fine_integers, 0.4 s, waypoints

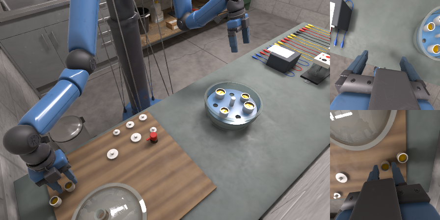R 435 -686 55, 16 -1 -99, -12 -99 -1, 38. L 508 209 184, 39 0 -92, 0 -100 0, 94. Base. Camera 850 -601 663, -49 44 -75, 71 70 -5
43485,-68617,5476,31212,-1887,2589,3798,50843,20887,18370,-30782,8,-6240,9400,0,0,0

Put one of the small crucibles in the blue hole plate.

43511,-68634,4141,31192,-1886,2606,3798,50845,20894,18366,-30782,8,-6241,9400,8,11,2
